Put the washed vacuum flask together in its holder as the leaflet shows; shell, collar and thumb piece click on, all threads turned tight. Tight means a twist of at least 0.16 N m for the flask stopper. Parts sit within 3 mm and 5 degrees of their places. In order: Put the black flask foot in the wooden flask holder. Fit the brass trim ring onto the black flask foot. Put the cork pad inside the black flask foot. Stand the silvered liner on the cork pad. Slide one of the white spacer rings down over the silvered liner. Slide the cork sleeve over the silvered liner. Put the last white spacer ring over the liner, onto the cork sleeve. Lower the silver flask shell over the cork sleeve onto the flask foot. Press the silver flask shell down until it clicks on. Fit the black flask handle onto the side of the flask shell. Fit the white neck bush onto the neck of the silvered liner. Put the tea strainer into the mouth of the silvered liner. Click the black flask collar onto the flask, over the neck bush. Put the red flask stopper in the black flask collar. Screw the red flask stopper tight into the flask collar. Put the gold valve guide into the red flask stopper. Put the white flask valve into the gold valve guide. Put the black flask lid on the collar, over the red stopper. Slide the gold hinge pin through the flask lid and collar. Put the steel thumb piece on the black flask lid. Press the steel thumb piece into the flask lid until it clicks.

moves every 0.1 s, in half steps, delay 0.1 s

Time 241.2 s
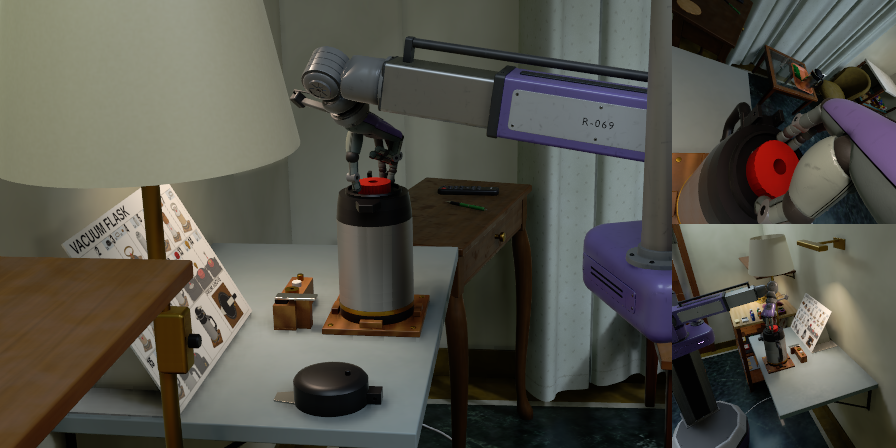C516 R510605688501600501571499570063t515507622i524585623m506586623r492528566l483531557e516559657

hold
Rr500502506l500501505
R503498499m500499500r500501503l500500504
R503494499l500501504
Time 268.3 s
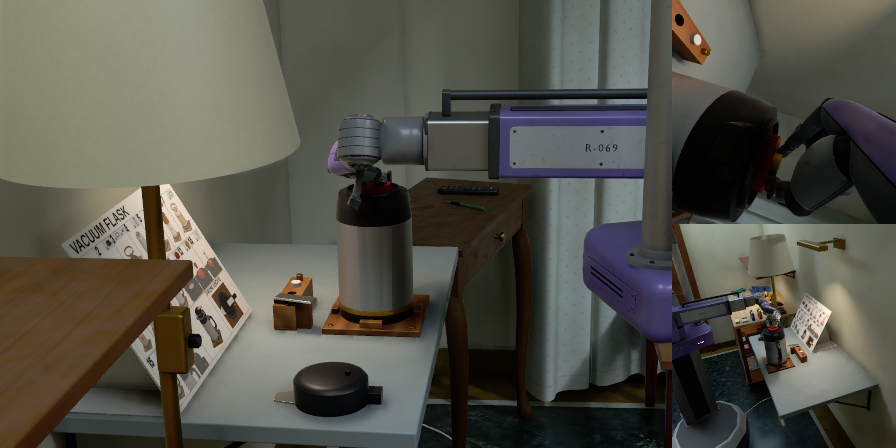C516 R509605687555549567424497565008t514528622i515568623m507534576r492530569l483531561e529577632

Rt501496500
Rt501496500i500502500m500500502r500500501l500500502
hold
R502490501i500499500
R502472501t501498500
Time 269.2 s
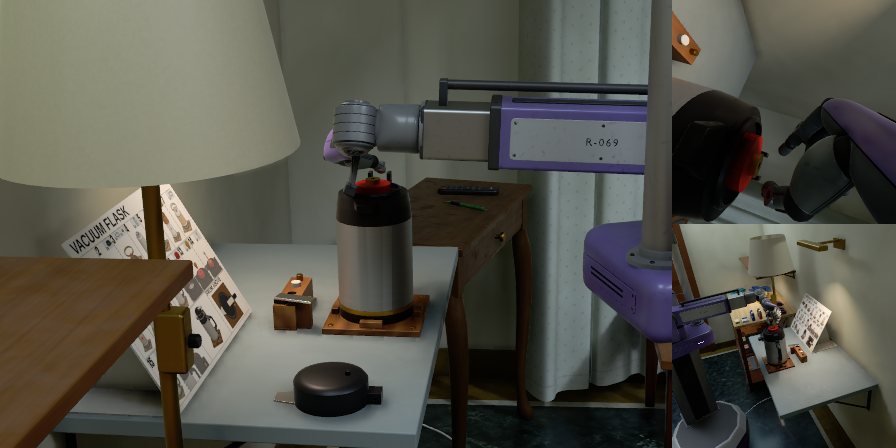C516 R505598688555549567424497565015t515522622i515571623m507534581r492530573l482532565e523572634

R427514515m500501503r500501503l500500504
R441512510m499501502r500501502l500501502
R467508507l500501502
R486504503l500501502
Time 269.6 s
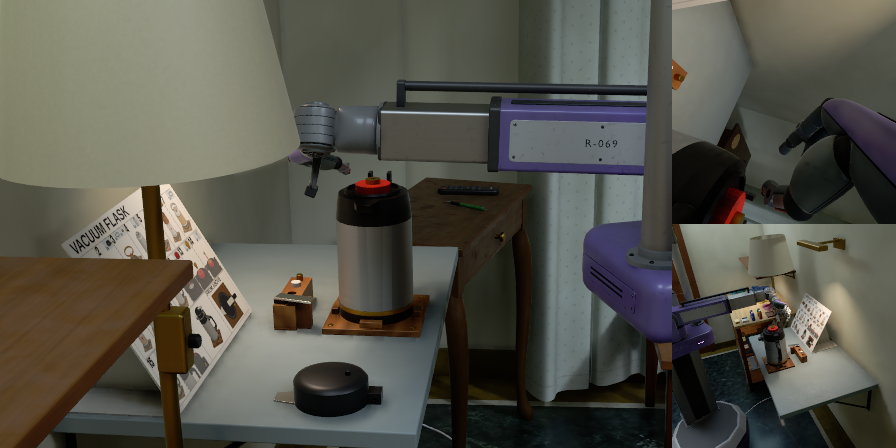C516 R491600690556549567424497565016t515523622i515572623m506536586r491531578l482532569e510574636

hold
hold
hold
B498502498
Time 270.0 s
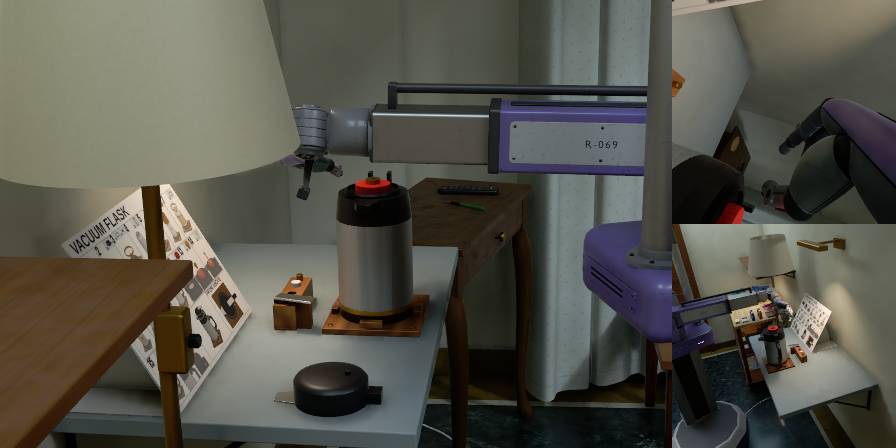C516 R490601691555549567424497565016t515523622i515572623m506536586r491531578l482532570e510574636

B493507493
B486515485
B479524477
B473531471
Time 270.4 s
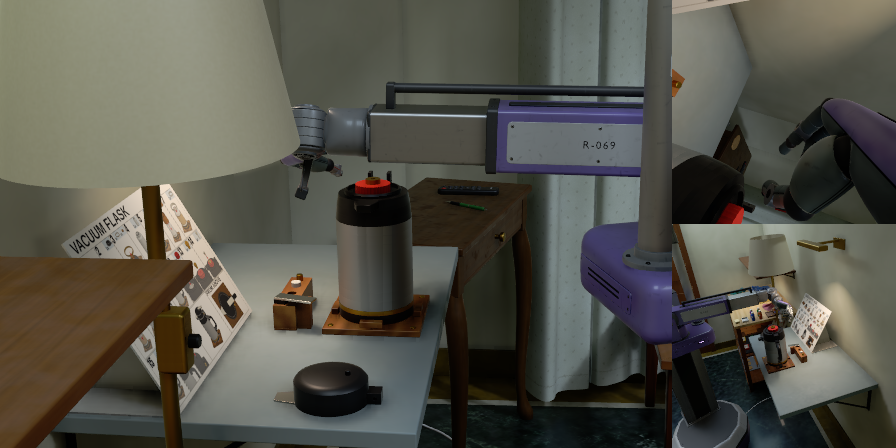C516 R489601691557549566425497566016t515523622i515572623m506536586r491531578l482532570e508574636

B469536465
B466540462
R504496500 B465541461
B466539462
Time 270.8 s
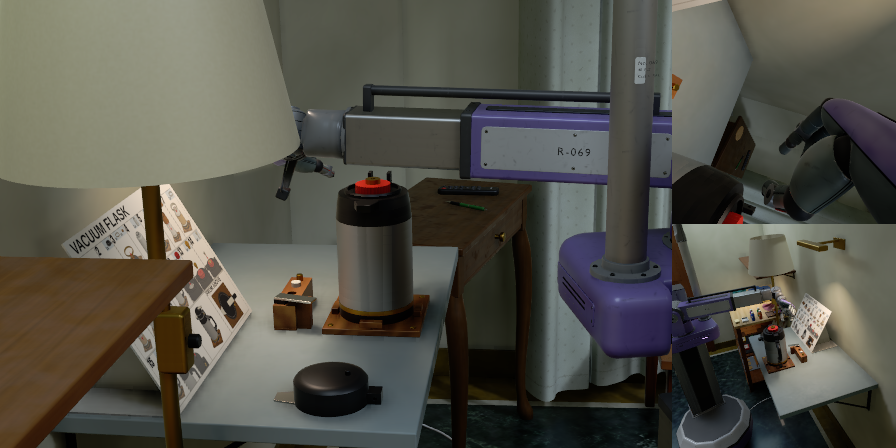C516 R486601691563549560432497573016t515523622i515572623m506536586r491531578l482532570e499574634

B469535466
B473531470
B479524477
B486516484
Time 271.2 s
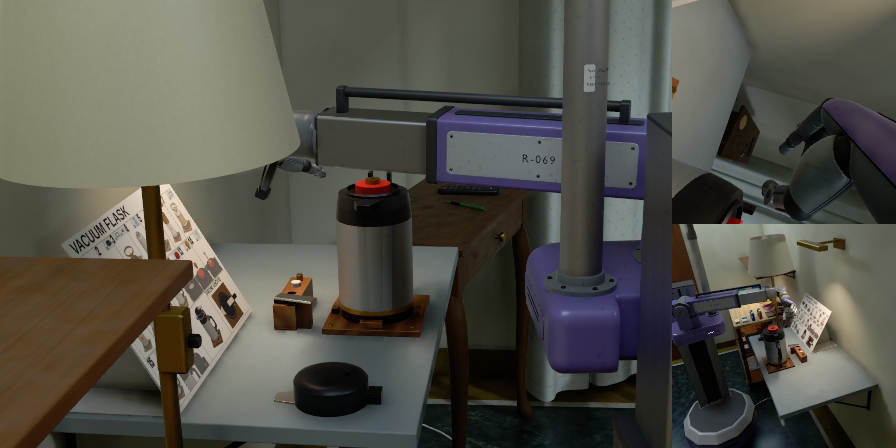C516 R483601690569549554440497580016t515523622i515572623m506536586r491531578l482532570e491574633

B493508493
hold
hold
hold
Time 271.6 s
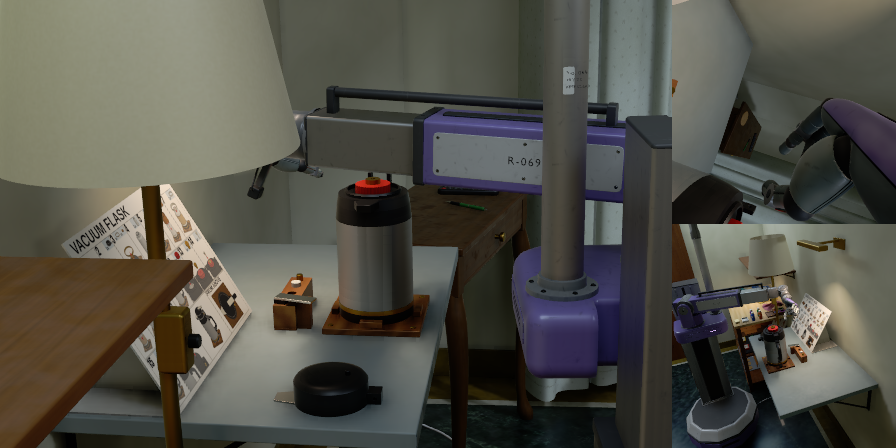C516 R482601691570549552442497581016t515523622i515572623m506536586r491531578l482532570e488574633

hold
hold
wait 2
Rt500497501i499504501
Rt500488502i499514500
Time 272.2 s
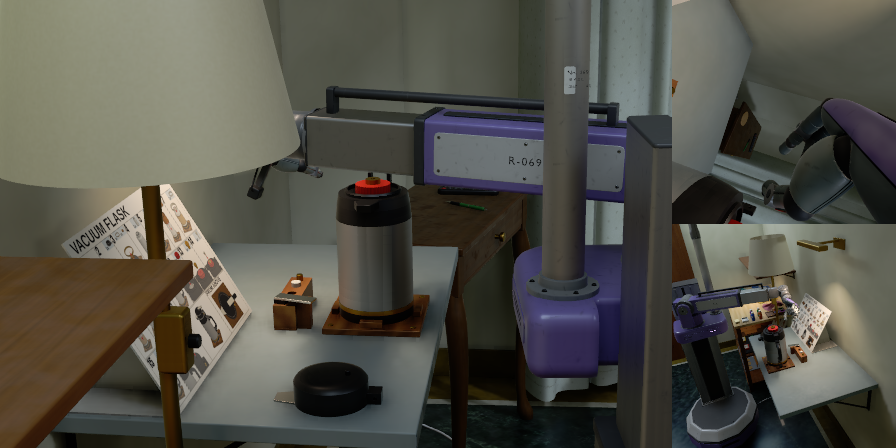C516 R482601691570549552442497581016t515523622i515572623m506536586r491531578l482532570e488574633

Rt500476502i500524498
Rt500472500i501526496
Rt500477498i501519496
hold
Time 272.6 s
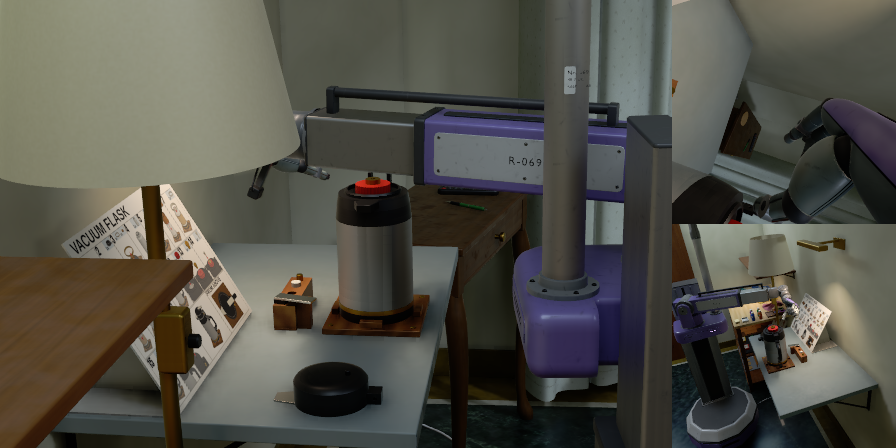C516 R482601691570549552442497581047t515503624i515594621m506536586r491531578l482532570e488574633

hold
hold
R501508503498500503500t500501500i500499501
R500518504497502505500t501505500i500496501
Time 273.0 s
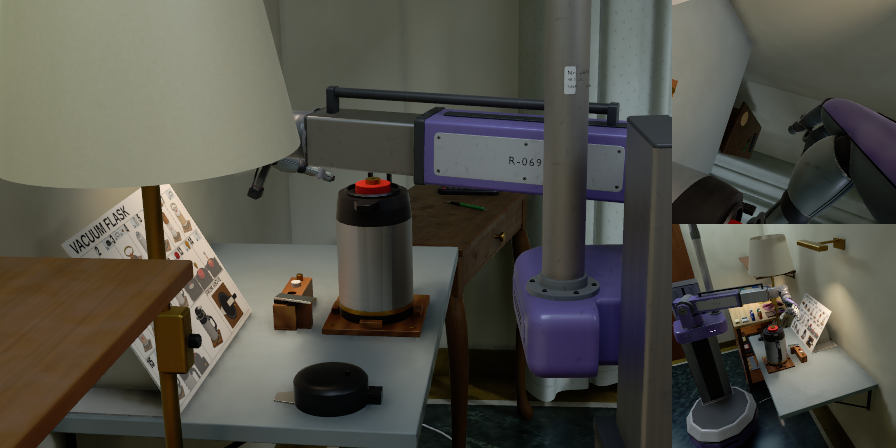C516 R482601691570549552442497581065t515490622i516603619m506536586r491531578l482532570e488574633

R500524507496502507500t500509500i499493502
R500524507496500507500t500511500i499491503
R499530509495500508500t500510499
R496538510494502510500t500510494i500493500
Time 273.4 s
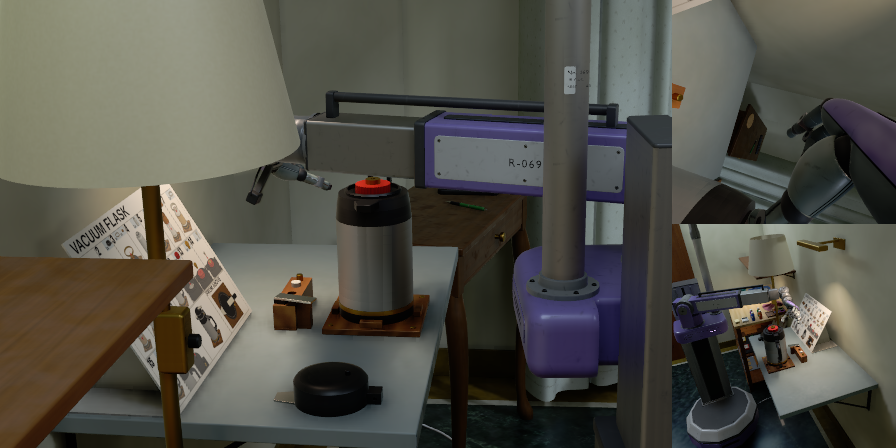C516 R482605692568553550443497582054t515498622i515597621m506536586r491531578l482532570e488576635

R497544512492502512500t500511488i500492494
R496544514492502512500t500510487i500490489
R498546515492502512500t501510489i501490484
R497546512492502512500t502509493i502490488
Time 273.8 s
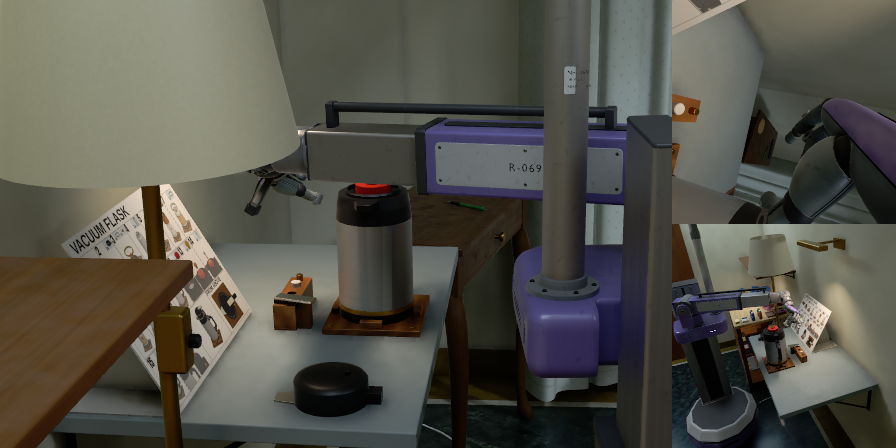C516 R480614694565560546444497583034t515512612i515586617m506536586r491531578l482532570e488581638

R497548512492502512500t502510495i502490493
R497546512492502512500t501510497i501489498
R498546515490502512500t500505499i500495500
R498546515490502512500t500504499i500495500
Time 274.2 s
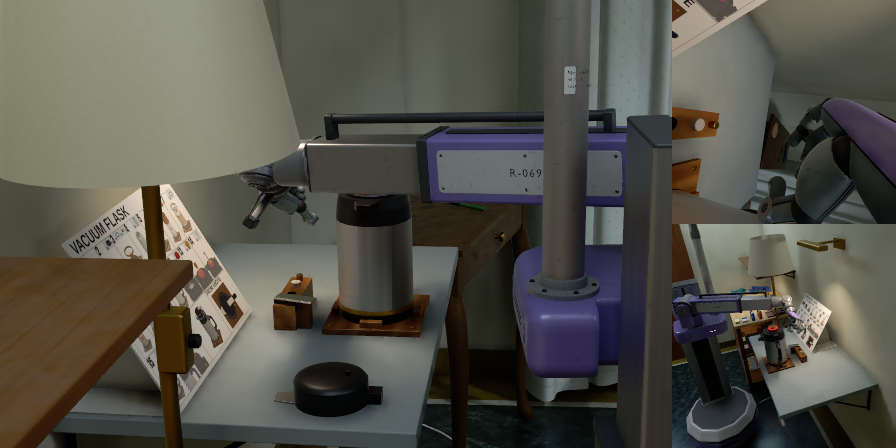C516 R479625697561568542446497584017t517523604i517574605m506536586r491531578l482532570e488587642

R496546514491502513500t500498500i500499500
R497546512492502512500t500501500i501497499m500500499r500499498l501500499
R497546512492502512500t500499500i500498500m500500501r500500499l500500501
R497546512492502512500t500499500i500499500
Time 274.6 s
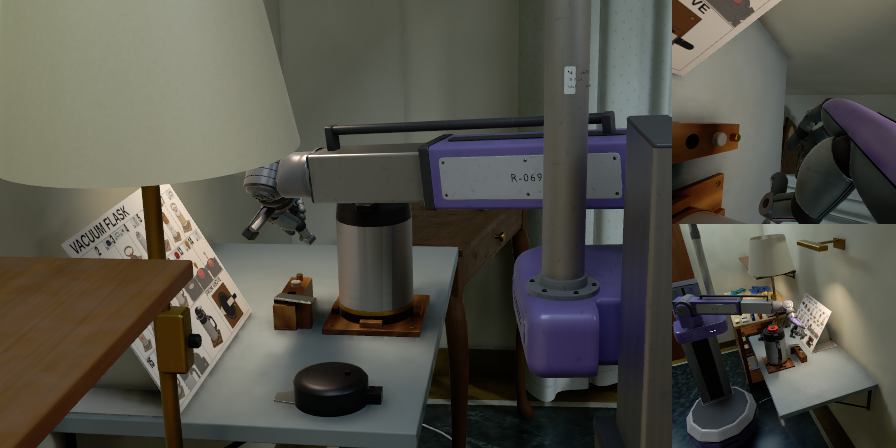C516 R478635700555575536447498585013t517525604i517570605m506536586r491531578l482532570e489593647

R497544512492502512500t500502499i500497499m501500500r500500499l501500500
R498542511492502512500t500501500i500499500m500501500r499500500l500500501
R499540513492502512500r500499500
R498538511494502510500t500503499i500497499m500500499r500499498l501500499
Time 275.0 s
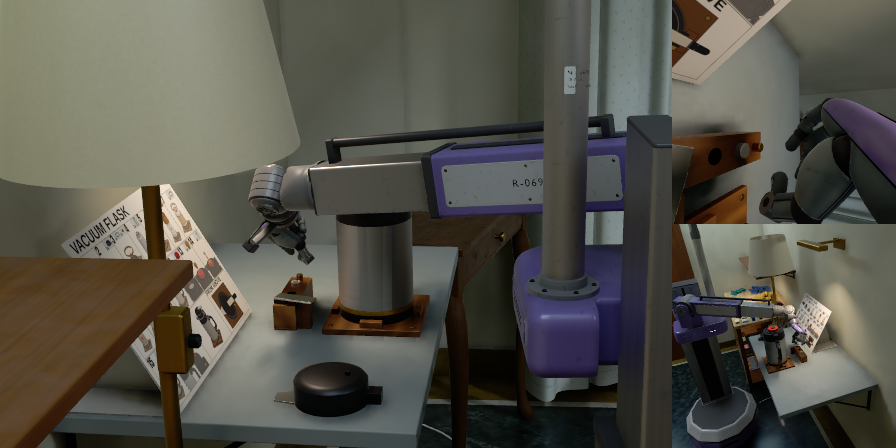C516 R476646702549582530449498586010t517527604i518568605m506536586r491531578l482532570e490600652

R500532507t500501500i500499500m500500501r500500499l501500500
R501524503498500503500i500501500
R502518501498500503500i500502501m500500501r500500501
R502516501
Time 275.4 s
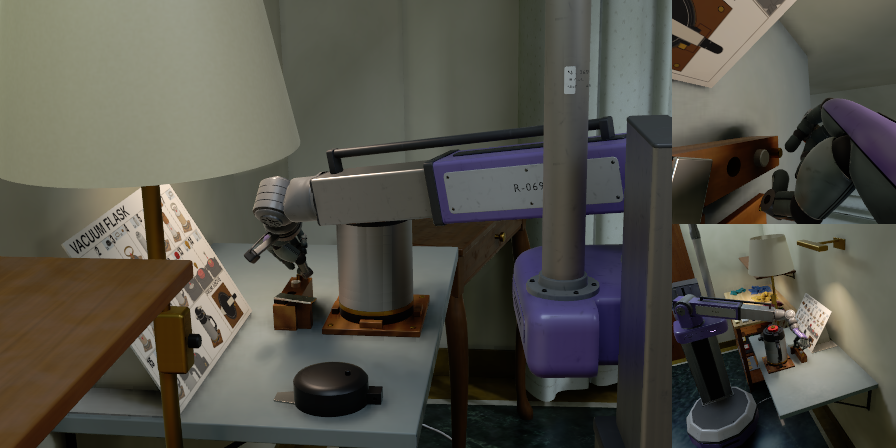C516 R476652704546584528450499587008t517528603i518567605m506536587r491531578l482532570e491604654

R502510501
hold
hold
Rr500500499
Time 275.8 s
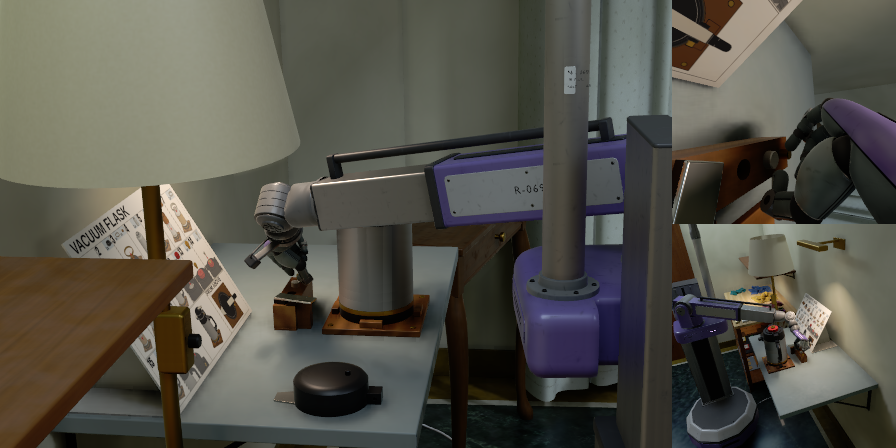C516 R476655704546585527450499587009t517528604i518568605m506536587r491531578l482532570e491606655

hold
hold
hold
R501496498
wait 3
R500506500
R500514500501500503500
